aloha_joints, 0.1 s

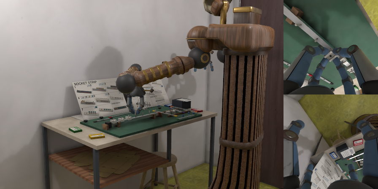R joints 102 116 -95 106 114 -79 -89, 450 -678 318, 0 0 -100, 0 100 0, 195, tips 0 -110 179, 109 0 179, 0 109 179, -109 0 179. L joints 55 73 -93 125 74 -96 54, 548 198 94, 0 0 -100, -97 26 0, 26, tips 0 22 178, 21 0 177, -1 -24 178, -21 0 177. Torso joints 344. Base. Camera -612 1918 573, 53 -83 -17, -84 -54 0
[0.964, 1.282, -1.631, 2.174, 1.293, -1.682, 0.939, 0.13, 0.000, 0.022, 0.178, 0.021, 0.000, 0.177, -0.001, -0.024, 0.178, -0.021, 0.000, 0.177, 1.778, 2.025, -1.650, 1.851, 1.993, -1.379, -1.557, 1.00, 0.000, -0.110, 0.179, 0.109, 0.000, 0.179, 0.000, 0.109, 0.179, -0.109, 0.000, 0.179, 0.344, 0.000, 0.000, 0.000]

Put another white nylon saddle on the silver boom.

[0.966, 1.276, -1.640, 2.171, 1.282, -1.678, 0.937, 0.06, 0.000, 0.011, 0.172, 0.009, 0.001, 0.171, 0.000, -0.006, 0.169, -0.010, 0.000, 0.172, 1.778, 2.025, -1.650, 1.851, 1.993, -1.379, -1.557, 1.00, 0.000, -0.110, 0.179, 0.109, 0.000, 0.179, 0.000, 0.109, 0.179, -0.109, 0.000, 0.179, 0.344, 0.000, 0.000, 0.000]
